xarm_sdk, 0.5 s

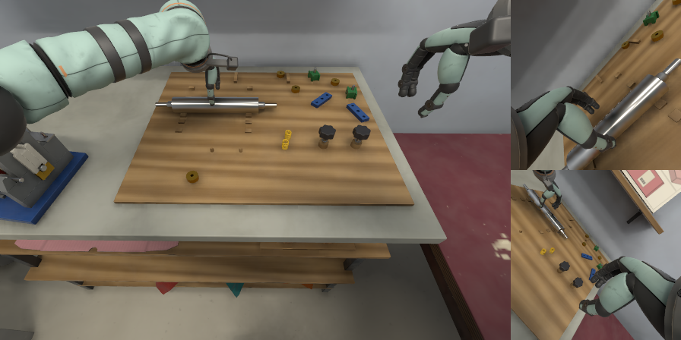R 518 -227 204, 0 -1 -100, 100 10 0, 34, tips 13 16 104, 17 62 105, 4 63 106. L 745 102 65, 0 0 -100, -100 1 0, 54, tips 12 -6 105, 18 -72 105, 3 -73 105. Base. Head 0 34. Camera 234 -1 400, 62 0 -78, 0 -100 0
right.set_servo_cartesian([518.0, -227.4, 203.9, -179.9, 0.4, 95.7])
right.set_gripper_position(358)
right.move_thumb(12.6, 16.0, 104.3)
right.move_index(17.2, 62.4, 105.5)
right.move_middle(3.6, 62.6, 105.7)
left.set_servo_cartesian([744.8, 102.3, 64.7, -179.9, 0.0, -90.8])
left.set_gripper_position(567)
left.move_thumb(12.3, -6.1, 104.8)
left.move_index(17.8, -72.2, 105.4)
left.move_middle(3.2, -72.7, 105.3)
base.move(0.0, 0.0, 0.0)
head.move(0.0, 34.4)

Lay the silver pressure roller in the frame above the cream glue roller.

right.set_servo_cartesian([518.1, -227.5, 203.9, -179.9, 0.4, 95.7])
right.move_thumb(12.8, 16.1, 104.3)
right.move_middle(3.7, 62.7, 105.7)
left.set_servo_cartesian([744.8, 102.5, 38.4, -179.9, 0.0, -90.8])
left.set_gripper_position(571)
left.move_thumb(12.3, -6.0, 104.8)
left.move_index(17.8, -72.4, 105.4)
left.move_middle(3.2, -73.2, 105.2)
base.move(0.0, -0.1, 0.0)
